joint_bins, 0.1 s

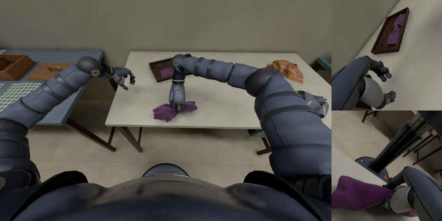R joints 81 19 -94 76 115 -100 -119, 456 -71 906, 0 0 -100, -100 3 0, 0, tips 14 37 124, 24 50 125, 9 51 126, -10 43 56, -22 42 51. L joints 54 54 -54 109 60 -62 19, 566 201 963, 7 -5 -100, -87 49 -9, 29, tips 15 -25 124, 23 -69 125, 6 -69 125, -10 -41 66, -21 -39 60. Torso joints 703. Base. Head 0 57. Camera 120 0 1401, 54 0 -84, 0 -100 0

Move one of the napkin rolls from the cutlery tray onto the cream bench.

126 128 128 128 127 130 128 0 128 128 128 128 128 128 128 128 128 128 128 128 128 128 128 128 128 128 128 128 128 128 78 128 128 128 128 128 128 128 128 128 128 128 128 128 128 128 128 128 128 128 128 128
